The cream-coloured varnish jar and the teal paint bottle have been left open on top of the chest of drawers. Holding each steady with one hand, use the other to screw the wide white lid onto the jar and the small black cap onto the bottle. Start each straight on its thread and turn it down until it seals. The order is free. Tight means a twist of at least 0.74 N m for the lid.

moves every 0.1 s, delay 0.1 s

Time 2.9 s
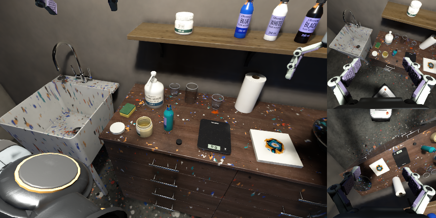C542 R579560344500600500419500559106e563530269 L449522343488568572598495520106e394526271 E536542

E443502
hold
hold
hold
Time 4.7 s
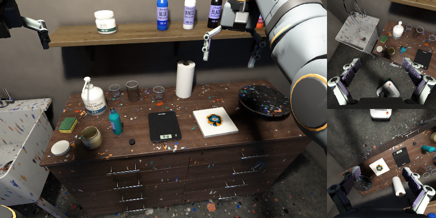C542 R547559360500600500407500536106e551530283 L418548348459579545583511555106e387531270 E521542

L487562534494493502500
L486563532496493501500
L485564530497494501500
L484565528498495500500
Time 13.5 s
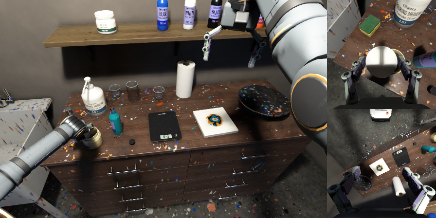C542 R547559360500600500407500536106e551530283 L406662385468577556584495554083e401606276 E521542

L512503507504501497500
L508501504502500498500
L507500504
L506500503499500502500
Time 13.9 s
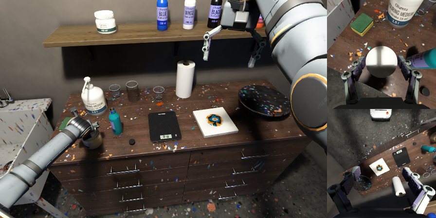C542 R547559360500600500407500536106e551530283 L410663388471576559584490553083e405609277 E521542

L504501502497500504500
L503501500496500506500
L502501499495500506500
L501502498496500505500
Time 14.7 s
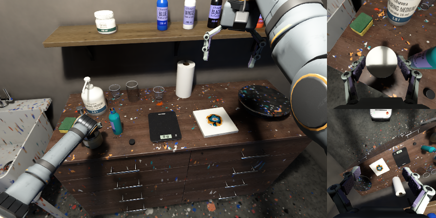C542 R547559360500600500407500536106e551530283 L411665389466577554584500554083e411613279 E521542

hold
hold
hold
L500500498500500500523
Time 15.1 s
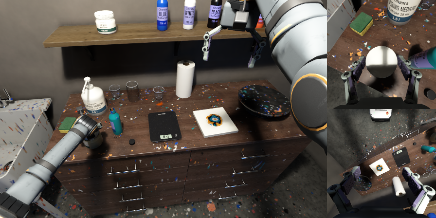C542 R547559360500600500407500536106e551530283 L411665389466577554584500554083e411613279 E521542

hold
hold
hold
hold
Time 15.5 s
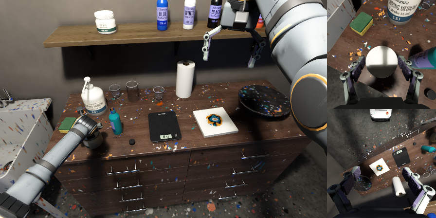C542 R547559360500600500407500536106e551530283 L411666389466577554584500554095e411613279 E521542

hold
R502500495 L501498498501500501500
R503500495500498501500e501493496 L501499499502500502500
R505502495500496502500e501488493 L500502499505500503500
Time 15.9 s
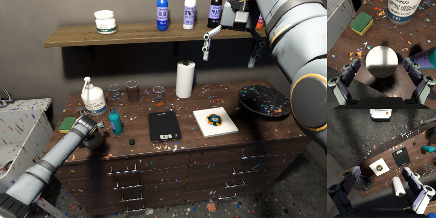C542 R547559360500600500407500536106e551529283 L411666389465576554584500554106e411613279 E521542

R508506496500492502500 L499505500508500505500
R510510497500488503500 L499509500513500508500
R512515498499484504500 L499511500517499511500
R514519500499481504500 L499514500520499513500
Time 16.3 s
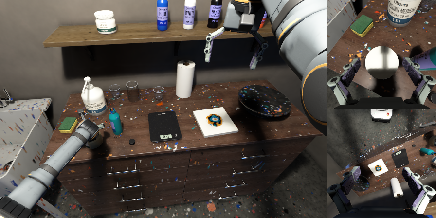C542 R549561360498600499404498528106e553526281 L410668389461569561584500554106e414617275 E521542

R516522500499478504500 L499514501522500514500
R516523501500477504500 L499516501523500515500
R515524500500476503500 L499516500523500515500
R514524500500476503500 L500515500522500514500
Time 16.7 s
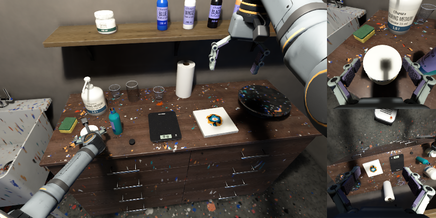C542 R553568361494600497400494505106e555530283 L409673390452547574584500555106e422623271 E521542

R514524499501476502500 L501513499520501513500
R514524500501476502500 L502511500517501511500
R513525499501476502500 L503508500513501508500
R512524499501476502500 L502505499509501506460
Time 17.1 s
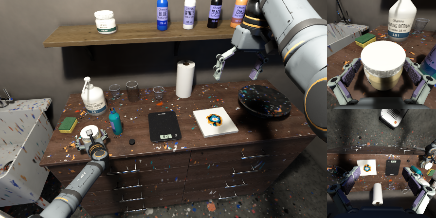C542 R557576362492600495403491479106e558533284 L409677390447525581584500555106e430626272 E521542

R511524498501477502500 L502502499506501503460
R511523498501478501500 L501499498503500502460
R510520498501480501500 L501494499501500501460
R508517498501483501500 L500488498500500500460
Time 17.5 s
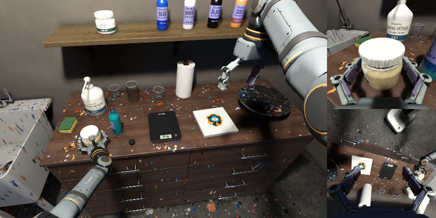C542 R561583363491599494411490455106e560537285 L409679390447517583584500554091e433627273 E521542

R506512497501488501500 L500479499500500500490
R504508496501492500500 L500472499500500500490
L500467498500500500490
L500467498
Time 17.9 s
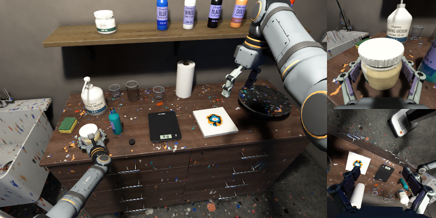C542 R562588363491599493418489443106e561538285 L409674390447518583584500554090e429626270 E521542

L501472498
L501479499
hold
L501493499
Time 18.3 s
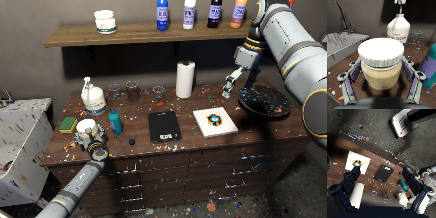C542 R563588363492599494419490443106e561538285 L410666390447518583584500554090e425625268 E521542

hold
hold
hold
hold
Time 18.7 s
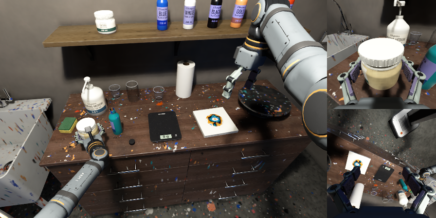C542 R563588363492599494419490443106e560538285 L410665390447518583584500554090e425625268 E521542

hold
hold
hold
hold
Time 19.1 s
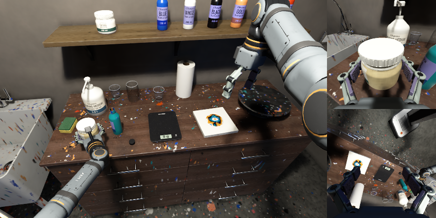C542 R563588363492599494419490443106e561538285 L409665390447518583584500554090e425625268 E521542

hold
hold
hold
hold
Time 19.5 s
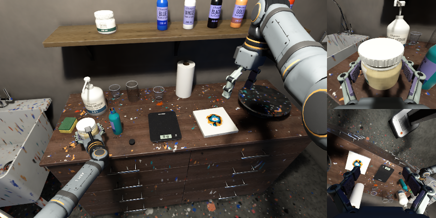C542 R563588363492599494419490443106e561538285 L410665390447518583584500554090e425625268 E521542

hold
hold
L506498495501502501500
L512498492501504501500
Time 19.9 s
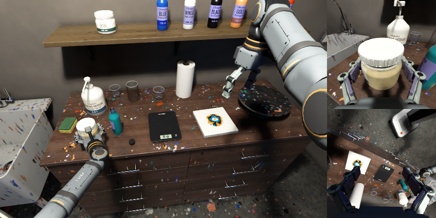C542 R563588363492599494419490443106e561538285 L410665390447518583584500554090e425625268 E521542

L523499487500508501500
R501500495500499500500 L534499482500512500500
R502501496501498501500 L548498477500517500500
R502504497501495501500 L558497472500520500500
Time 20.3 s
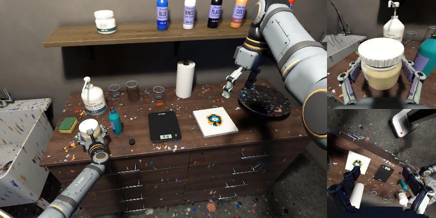C542 R563588363492599493419490442106e561538285 L417665387454518587589500546090e424626261 E521542

R504509497501491501500 L566495472501523500500
R505513497501487500500 L571493473501525500500
R507519498501483500500 L574492476501526500500
R508523499501479500497 L575492479500526500500
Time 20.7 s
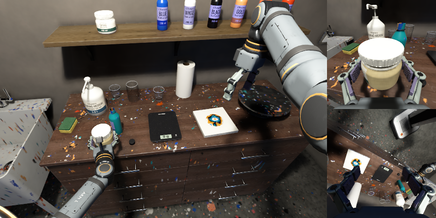C542 R564591364492599493425489435106e561541286 L436665379476517595597500525090e425627251 E521542

R509526499501476501500e504540505 L576492482500527500500
R509527498502475501500e504544506 L577493486500527500500
R509527498502474501500e504532504 L577494488500527500500
R509527497502474501500e503519501 L578495490500527500500
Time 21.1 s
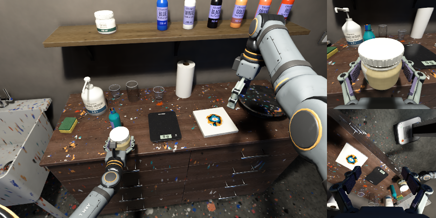C542 R566598365493599493444490418103e562553288 L459663374503518598600500497090e430629245 E521542

R509527497502474501500e503513500 L578496491501527500500
R509527496502474500500e503515500 L579498493501528500500
R509527496502475500497e503513500 L579500494500528500500
R509527497502474500500e503513500 L579501495500528500500e532505517
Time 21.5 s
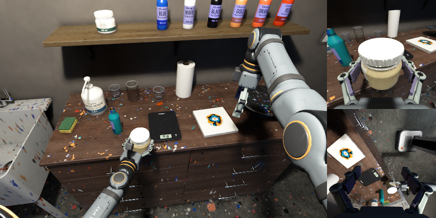C542 R569607365494600492469491405103e563557288 L483662371529517594595501470090e439631245 E521542

R508527497502474501497e503515499 L579503495500527500500
R508528496502474501500e502523498 L578505495500527500500
R508526495502474501500e502531497 L578505495499527500500
R508526493503474500500e501536496 L578505496499527500500e535501534
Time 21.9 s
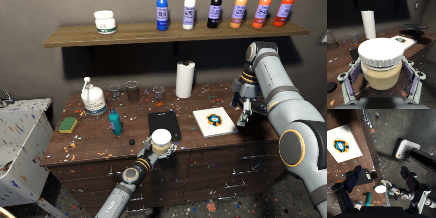C542 R571616365495600493497493400100e564563288 L507664370554517582583501445090e450633251 E521542

R508526492503474500500 L578505495499527500500
R508526491503474500500 L578504495500527500500
R507526490503475500500 L579502493500527500500
R507525489503475500500 L578501492500526500500
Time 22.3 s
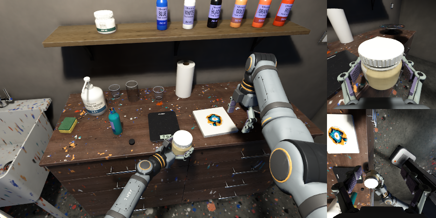C542 R573625364497600495525495403100e563576286 L531666369575518564565501424090e461632262 E521542

R507525489503475500500 L578499490500526500500
R508525489503474500500 L577497488500525500500
R508524489503474499500 L576494485500525500500
R507523490503475499500 L574490482500523500500
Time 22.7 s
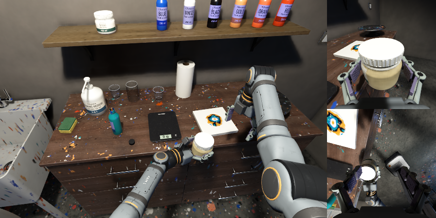C542 R576633361498600497550499414100e563587282 L554667367589517542542500409090e473626276 E521542

R506521490503477499500 L566488480499521500500
R505518491502481499500 L555487480500518500500
R503513492502485499500 L541488482500513501500
R502508494501490499500 L528489486500509501500
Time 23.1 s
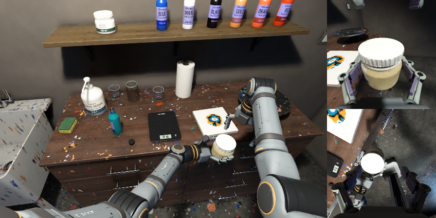C542 R578640359499600500570500428100e562593279 L574665362596517521522500402090e482617287 E521542

R500504496501494500500 L516492490500506500500
L507494494500503500500
hold
hold
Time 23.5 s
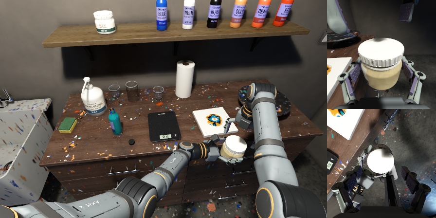C542 R578642358499600500575501433100e562595278 L580663359597518515515500401090e485614290 E521542

hold
hold
hold
hold
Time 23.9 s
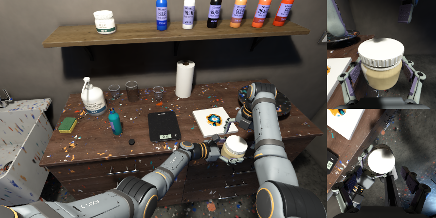C542 R578642358499600500575501433100e562595278 L580663359597518515515500401090e485614290 E521542

hold
R498498497 L497497498
R498497496
hold
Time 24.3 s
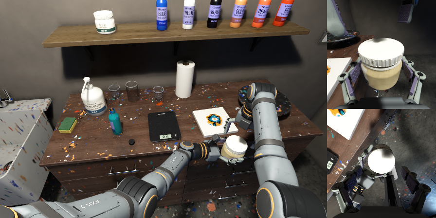C542 R578641358499600500574501433100e562595278 L580663359597518515515500401090e485615290 E521542

hold
hold
hold
hold
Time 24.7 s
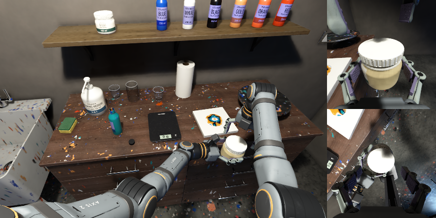C542 R578641358499600500575501433100e561595278 L580663359597518515515500401090e485615290 E521542

hold
hold
hold
hold
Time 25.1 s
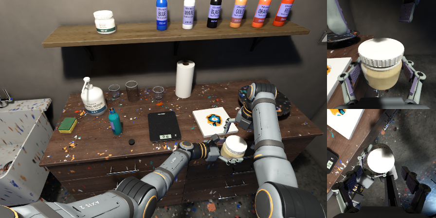C542 R578641358499600500575501433100e561595278 L580663359597518515515500401090e485615290 E521542

hold
hold
hold
R499502499
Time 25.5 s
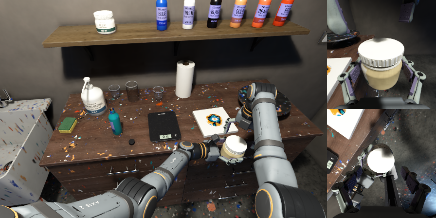C542 R578641358499600500575501433100e561595278 L580663359597518515515500401090e485615290 E521542

R499505499
R500511500500500499500
R500515500
R500519501
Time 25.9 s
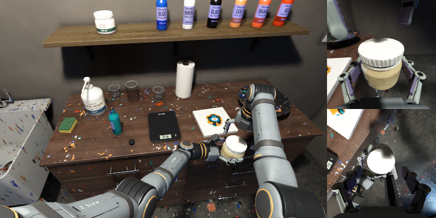C542 R578643358499600500575501433100e562595278 L580663359597518515515500401090e485615290 E521542

R500519501
R500517500
R500512499
R499507499
